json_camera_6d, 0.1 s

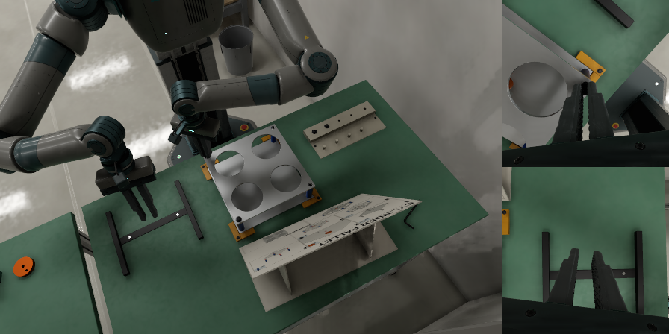R -273 124 911, 17 74 66, -95 29 -8, 20. L -140 -46 1069, 8 48 87, -95 -24 21, 8. Base. Camera 1013, -7 -48 -87
{"right": {"position": [-0.273, 0.124, 0.911], "rotation": [0.253, 0.611, -0.750, -0.953, 0.293, -0.082], "gripper": 0.020}, "left": {"position": [-0.140, -0.046, 1.069], "rotation": [-0.309, 0.845, -0.436, -0.948, -0.236, 0.213], "gripper": 0.008}, "base": [0.000, 0.000, 0.000]}

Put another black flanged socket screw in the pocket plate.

{"right": {"position": [-0.273, 0.124, 0.910], "rotation": [0.253, 0.611, -0.750, -0.952, 0.293, -0.082], "gripper": 0.020}, "left": {"position": [-0.139, -0.040, 1.078], "rotation": [-0.310, 0.844, -0.439, -0.948, -0.237, 0.214], "gripper": 0.000}, "base": [0.000, 0.000, 0.000]}
